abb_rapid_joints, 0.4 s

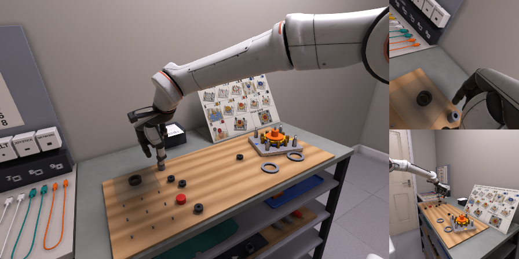R joints -14 21 86 -24 44 8, 743 159 895, -1 -1 -100, 100 3 -1, 35, tips 21 27 177, 21 105 178, 9 62 105, -14 58 94, -30 56 85. Torso joints 332. Base. Camera 187 414 1257, 71 -56 -42, -65 -76 -8
MoveAbsJ [-13.9,21.0,85.7,-24.2,44.1,8.1], vmax, fine, tool0;
g_MoveTo 34.7;
Set_thumb [21.0,27.4,176.7];
Set_index [21.4,105.1,178.3];
Set_middle [9.2,61.6,105.0];
Set_ring [-14.0,57.6,93.6];
Set_little [-30.2,55.9,84.5];
Set_torso [331.8];
Set_base [0.0,0.0,0.0];

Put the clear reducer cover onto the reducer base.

MoveAbsJ [-18.6,28.5,78.7,-25.2,43.2,10.7], vmax, fine, tool0;
g_MoveTo 34.8;
Set_thumb [21.0,27.5,176.7];
Set_index [21.4,105.0,178.2];
Set_middle [9.2,62.0,104.4];
Set_base [-0.1,0.0,0.0];
